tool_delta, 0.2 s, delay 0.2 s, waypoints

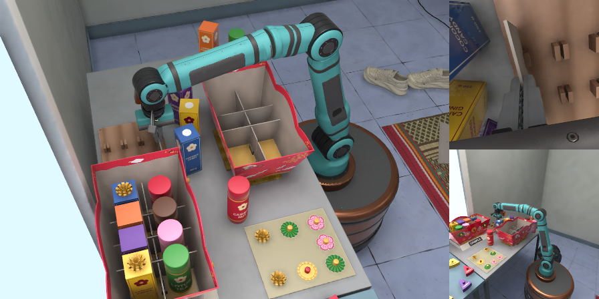R -206 1093 953, 0 100 0, -96 0 -28, 2. Base. Camera 1188, 0 77 64, 100 -1 0

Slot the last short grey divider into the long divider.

R500499400499500500498 B500500500
